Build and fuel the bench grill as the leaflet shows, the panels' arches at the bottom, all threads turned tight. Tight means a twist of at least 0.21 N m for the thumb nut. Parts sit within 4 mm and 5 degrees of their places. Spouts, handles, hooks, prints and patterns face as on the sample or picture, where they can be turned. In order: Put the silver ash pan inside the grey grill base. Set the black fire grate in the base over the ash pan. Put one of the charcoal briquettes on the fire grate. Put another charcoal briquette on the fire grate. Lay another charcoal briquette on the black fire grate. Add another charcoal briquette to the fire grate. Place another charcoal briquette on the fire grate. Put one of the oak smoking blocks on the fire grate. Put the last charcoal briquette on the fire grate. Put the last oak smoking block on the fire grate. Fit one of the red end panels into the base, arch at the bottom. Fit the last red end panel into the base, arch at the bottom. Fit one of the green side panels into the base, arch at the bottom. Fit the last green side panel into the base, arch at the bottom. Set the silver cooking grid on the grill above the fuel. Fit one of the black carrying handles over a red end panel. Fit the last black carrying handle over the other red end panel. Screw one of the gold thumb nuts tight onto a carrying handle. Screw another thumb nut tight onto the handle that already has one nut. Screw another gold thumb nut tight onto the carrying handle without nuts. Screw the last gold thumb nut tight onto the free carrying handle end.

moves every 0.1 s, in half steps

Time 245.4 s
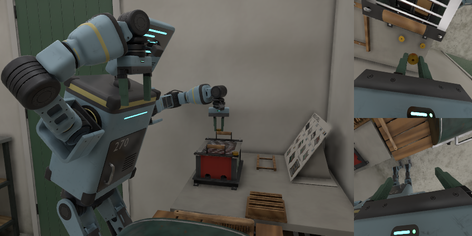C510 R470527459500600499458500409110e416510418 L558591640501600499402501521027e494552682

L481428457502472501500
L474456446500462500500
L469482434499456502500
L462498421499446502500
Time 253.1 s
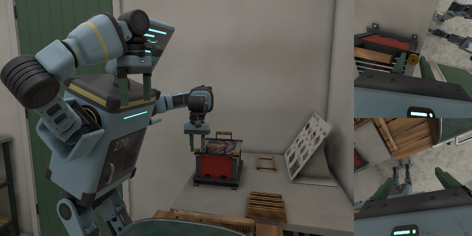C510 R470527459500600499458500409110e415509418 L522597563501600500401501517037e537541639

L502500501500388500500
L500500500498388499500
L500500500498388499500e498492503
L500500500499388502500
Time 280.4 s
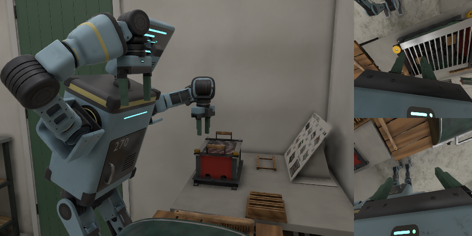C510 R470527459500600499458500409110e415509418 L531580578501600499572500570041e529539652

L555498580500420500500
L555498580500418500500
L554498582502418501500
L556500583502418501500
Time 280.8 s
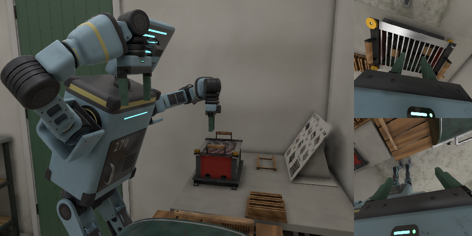C510 R470527459501600499458500409110e415510418 L543579595500600499518501598041e519543665

L555500580500420500500
L555498580500420500500
L554498582500418500500
L555500580503418499500
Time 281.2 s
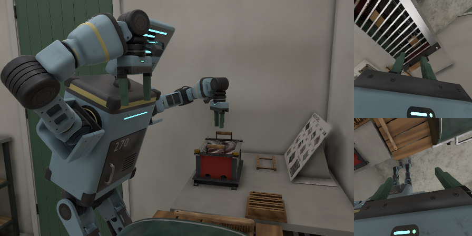C510 R470527459501600499458500409110e415510418 L553579610500600499466501594041e511546672

L555500580503420499500
L555498578500424500500
L548500569500432500500
L537506556500444500500
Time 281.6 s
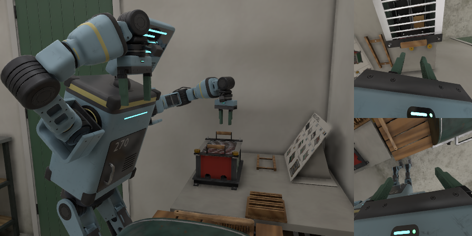C510 R470527459501600499458500409110e415510418 L566579628500600499418501557041e508547674

L531526543501456498500
L525554533501466498500
L517580526502474501500
L512596519500482500500
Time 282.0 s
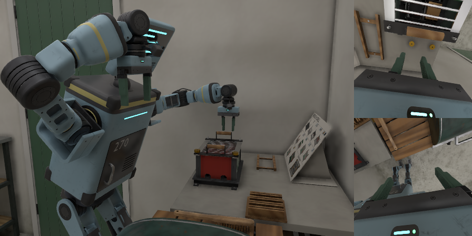C510 R470527459501600499458500409110e415510418 L571592635500600499406500535041e506549676

L509606512501486498495
L505606507501492498500
L502604504500496500505
L502596504500498500500
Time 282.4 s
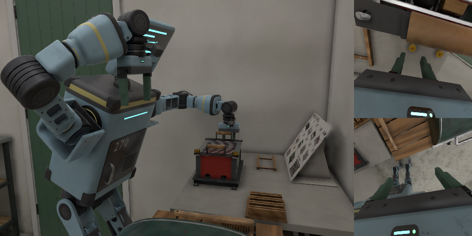C510 R470527459501600499458500409110e415510418 L572615636500600499405500530041e505551676

L502578501
L500558500
L500536500
L500516500
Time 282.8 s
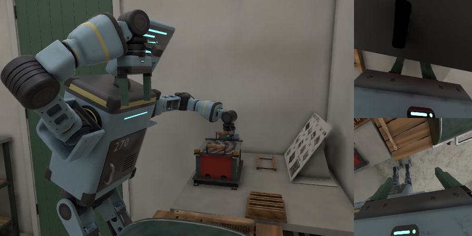C510 R470527459501600499458500409110e415510418 L572626637500600499404501530041e506553675

L500504500
hold
L500500500500498500500
hold
hold
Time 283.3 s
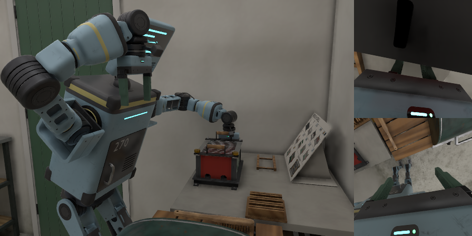C510 R470527459500600499458500409110e415509418 L572626637501600499404501529041e507553675

L500508500
L500516500
L500526500
L501532498
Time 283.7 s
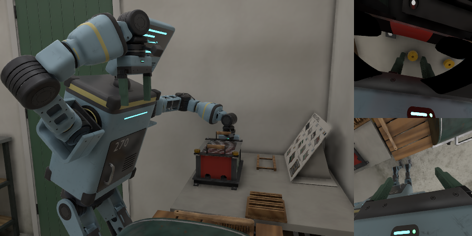C510 R470527459500600499458500409110e415509418 L572630636500600499404501529041e507554675

L500528500
L500518500
L500510500
hold
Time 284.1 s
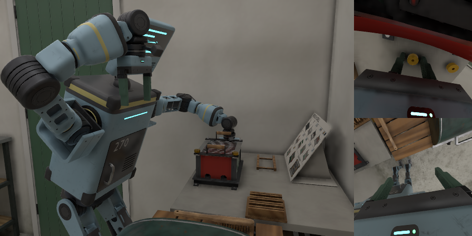C510 R470527459500600499458500409110e415510418 L572634636500600499404501529041e508555674

hold
L500498500500500500460
hold
hold
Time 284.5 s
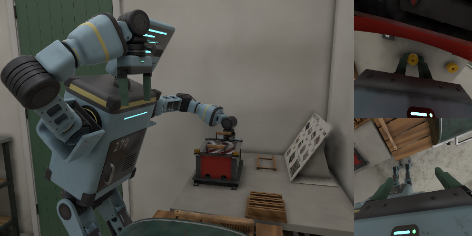C510 R470527459500600499458500409110e415510418 L572634636500600499404501529027e508555674

hold
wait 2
L500488500
L500474500
L500450500
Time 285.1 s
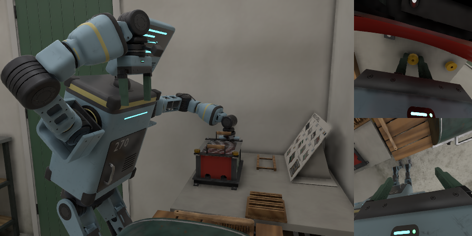C510 R470527459500600499458500409110e415510418 L572632636501600499404501529027e508554674

L499428502
L500406500
L500396500500498500500
L502392497500482500500
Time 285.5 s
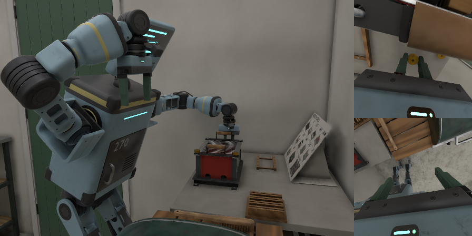C510 R470527459500600499458500409110e415509418 L572615637501600499404501529027e505552676

L503394490500464500500
L506410485499444502500
L511426481499428502500
L512446479502420501500
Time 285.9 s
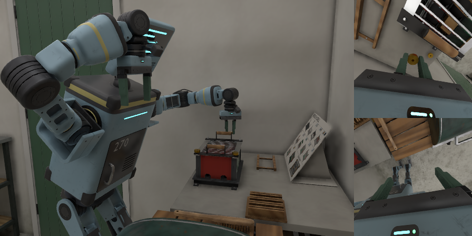C510 R470527459500600499458500409110e415509418 L573594634501600499400501497027e507550675

L512458479502416501500
L509468480500414500500
L509474480500414500500e518488489
L511480481500416500500
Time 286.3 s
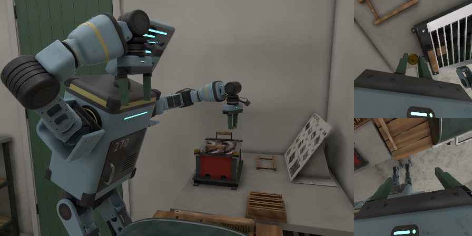C510 R470527459500600499458500409110e415509418 L575585630501600500426501433027e512548671

L512484479500416500500
L509490480500414500500
L509490480500414500500
L511492481498414499500
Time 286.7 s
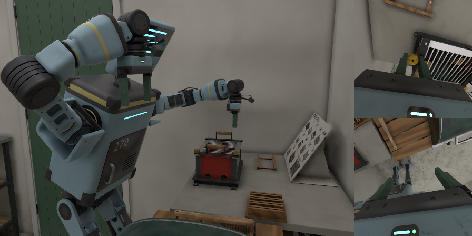C510 R470527459500600499458500409110e415509418 L577582626501600500472500404027e516547668

L510494478500416500500
L509494480500414500500
L509496480500414500500e514492487
L511498481500414500500e511492488
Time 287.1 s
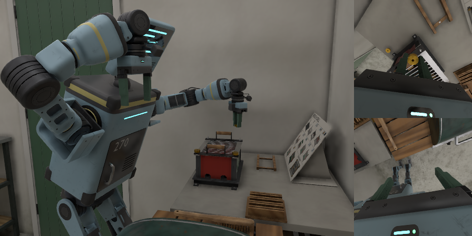C510 R470527459500600499458500409110e415510418 L579581622501600500533500406027e519547665

L509502480500416500500e511496488
L509508480500422500500
L507516483500432500500
L506522490500452500500
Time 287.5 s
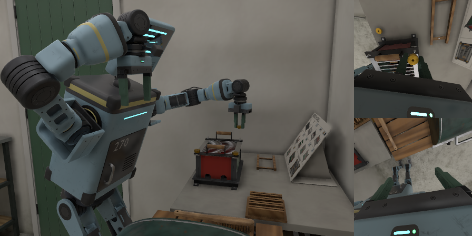C510 R470527459500600499458500409110e415509418 L582583617500600500584500445027e522547663

L504524493501470498500
L502518497501484498500
hold
hold
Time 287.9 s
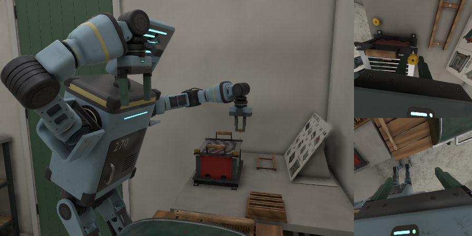C510 R470527459500600499458500409110e415509418 L582586616501600501591500458027e522548662

hold
hold
L500510500
L500522500499500502500
L498530499
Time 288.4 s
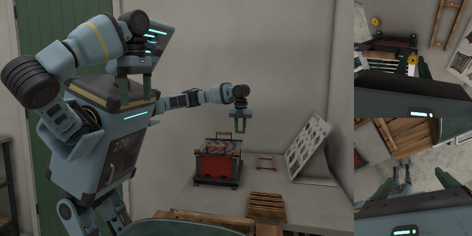C510 R470527459500600499458500409110e415509418 L582589616500600500591500458027e522548663

L499532497
L499528497
L500522500
L500518500
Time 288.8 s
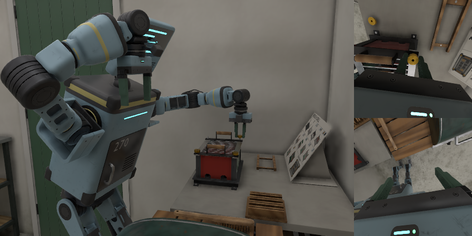C510 R470527459500600499458500409110e415509418 L582595616500600500591500458027e521550663

L500516500500504500500
L500510500500524500500
L500502500500548500500
L500502500500574500500
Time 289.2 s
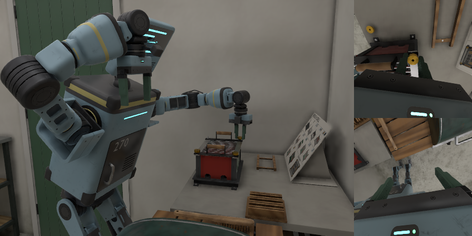C510 R470527459501600499458500409110e415509418 L582596616500600500578500438027e521550663

L500502500500594500500e500494500
L500502500500604500500
L500500500500608500500
L500500500500606500500
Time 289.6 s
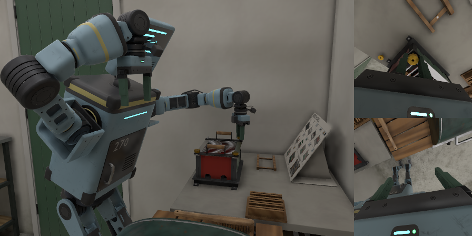C510 R470527459500600499458500409110e415509418 L582596615501600500513500401027e521550663

L500500500500606500500
L500500500500606500500
L500500500500606500500e499496502
L500500500500606500500
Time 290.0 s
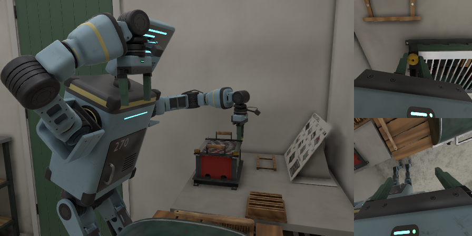C510 R470527459500600499458500409110e415510418 L582596615501600500440500420027e521550663

L500500500500606500500
L500500500500606500500
L500500500498606499500
L500500500498606499500e495496504
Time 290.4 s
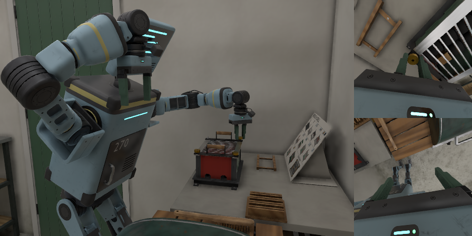C510 R470527459501600499458500409110e416510418 L582596615501600499401501486027e521551663

L500500500500606500500
L499500502501606498500
L500500500501606498500
L500500500500606500500
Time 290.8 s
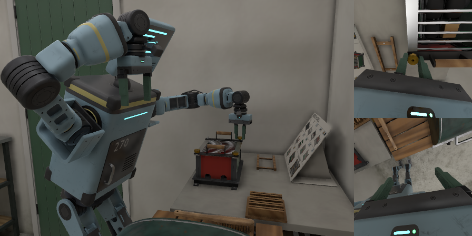C510 R470527459500600499458500409110e416510418 L582596615501600499420501559027e521550664

L500500500500604500500
L500500500500606500500e500494500
L500500500500606500500
L500500500500604500500
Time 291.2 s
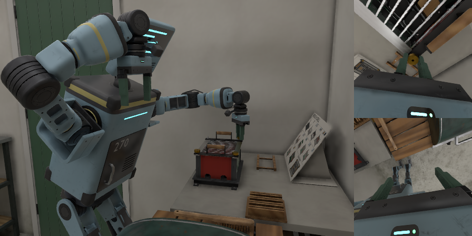C510 R470527459500600499458500409110e416510418 L582596615500600499485501599027e521550663

L500500500500602500500
L500500500500590500500
L500500500500572500500
L500500500500540500500
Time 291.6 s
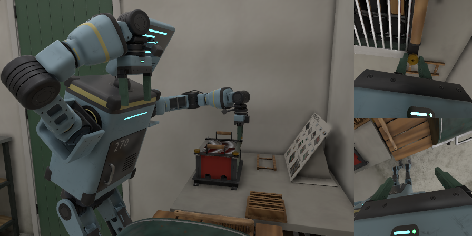C510 R470527459500600499458500409110e416510418 L582597615500600499539501592027e521550663

L500500500500514500500
hold
hold
L500500500501486498510
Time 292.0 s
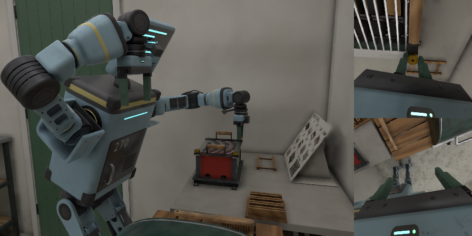C510 R470527459500600499458500409110e416510418 L582597615500600499545501589027e521551663

L500500500501466498500
L500500500500434500500e500494500
L500500500500410500500
L500500500500398500500
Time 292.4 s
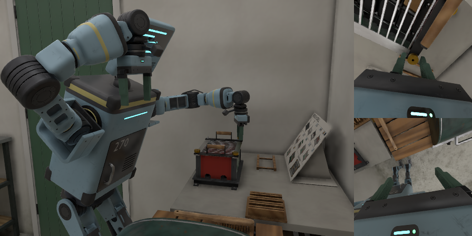C510 R470527459500600499458500409110e415509418 L582596615500600500493500600037e521550663

L500500500500394500500
L502498501500396500500
L500500500500396500500e500496500
L500500500500396500500
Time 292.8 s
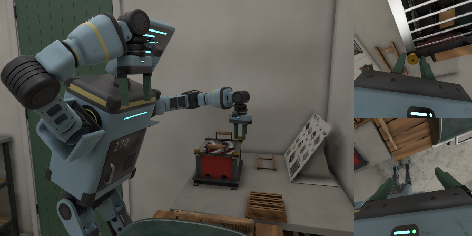C510 R470527459500600499458500409110e415509418 L582596615501600499431501573037e521550663

L500500500500396500500
L500500500500396500500
L500500500500396500500
L500500500499396502500e500496500
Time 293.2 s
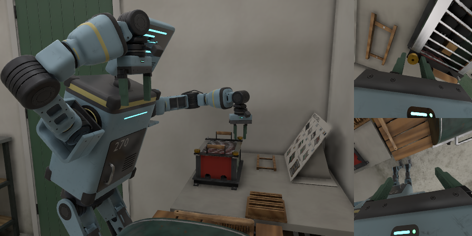C510 R470527459500600499458500409110e415509418 L582596615501600500400501495037e521550663

L500500500499396502500
L500500500500396500500
L500500500500396500500
L500500500500396500500
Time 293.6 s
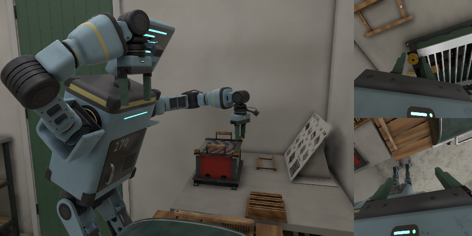C510 R470527459500600499458500409110e415509418 L582596615501600499432500427037e521550663

L500500500500396500500e500496500
L500500500500396500500
L500500500500396500500
L500502500499394502500
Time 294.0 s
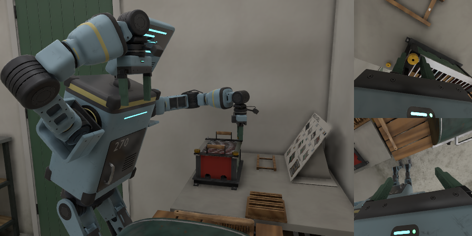C510 R470527459500600499458500409110e415509418 L582596615501600500503500400037e521550663

L500500500499396502500
L500500500500396500500e500496500
L500500500500396500500
L500498500500396500500
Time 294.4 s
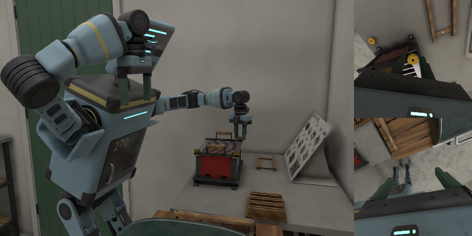C510 R470527459501600499458500409110e415509418 L582596615501600500565499424037e521550663

L500500500500396500500
L500500500500396500500
L500500500500396500500e499496502
L500500500500396500500
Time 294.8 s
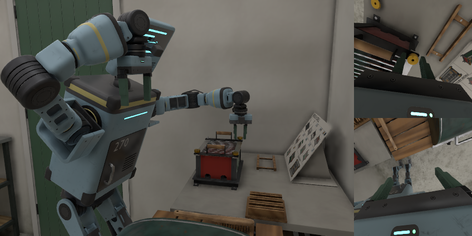C510 R470527459500600499458500409110e415510418 L582596615501600500600499490037e521550663

L500500500500400500500
L500500500500422500500
L500502500500450500463
L500500500500478500500
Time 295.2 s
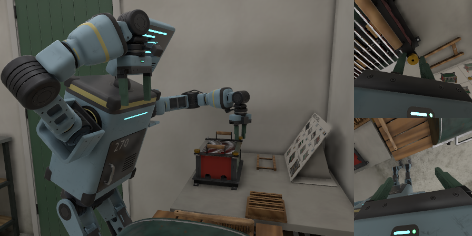C510 R470527459501600499458500409110e416510418 L582597615501600500589500546034e521550663

L500498500500504500500
L500498500500544500500
L500498500500582500500
L500498500500602500500e500494500
